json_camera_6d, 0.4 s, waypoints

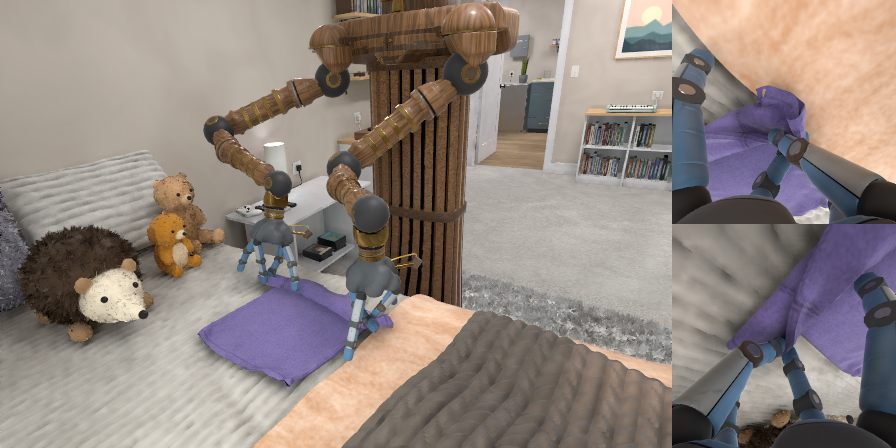R -211 160 1203, -14 98 10, -57 1 -82, 0, tips 0 -9 181, 116 0 177, 0 7 183, -115 0 177. L 92 240 950, 7 93 37, 86 13 -50, 0, tips 0 -16 170, 116 0 177, -21 11 165, -129 0 171. Base. Camera 618, -7 -93 -37
{"right": {"position": [-0.211, 0.160, 1.203], "rotation": [0.812, 0.173, -0.557, -0.567, 0.006, -0.824], "gripper": 0.000, "thumb": [0.000, -0.009, 0.181], "index": [0.116, 0.000, 0.177], "middle": [0.000, 0.007, 0.183], "ring": [-0.115, 0.000, 0.177]}, "left": {"position": [0.092, 0.240, 0.950], "rotation": [0.509, -0.350, 0.786, 0.858, 0.133, -0.496], "gripper": 0.000, "thumb": [0.000, -0.016, 0.170], "index": [0.116, 0.000, 0.177], "middle": [-0.021, 0.011, 0.165], "ring": [-0.129, 0.000, 0.171]}, "base": [0.000, 0.000, 0.000]}

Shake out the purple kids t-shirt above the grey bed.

{"right": {"position": [-0.206, 0.159, 1.209], "rotation": [0.812, 0.170, -0.559, -0.563, -0.026, -0.826], "gripper": 0.000, "thumb": [0.000, 0.027, 0.155], "index": [0.116, 0.000, 0.177], "middle": [0.000, -0.045, 0.141], "ring": [-0.115, 0.000, 0.177]}, "left": {"position": [0.097, 0.238, 0.957], "rotation": [0.509, -0.350, 0.786, 0.858, 0.137, -0.495], "gripper": 0.000, "thumb": [0.000, -0.030, 0.158], "index": [0.116, 0.000, 0.177], "middle": [0.000, 0.033, 0.147], "ring": [-0.130, 0.000, 0.171]}, "base": [0.000, 0.000, 0.000]}
